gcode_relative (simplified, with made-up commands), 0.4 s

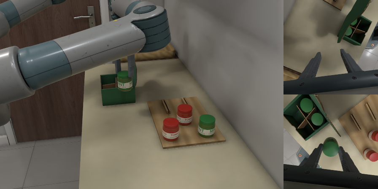R 563 13 1008, 0 -1 -100, 43 -90 1, 54. L 742 318 1054, -8 -23 -97, -96 -25 14, 66. Base. Camera 144 -929 1455, 41 78 -47, 88 -47 -2

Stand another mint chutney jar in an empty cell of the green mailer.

T1 G91 G1 X-10.1 Y94.6 Z-15.7 A0.0 B0.0 C0.0 S44.2
T2 G91 G1 X0.2 Y0.4 Z-0.2
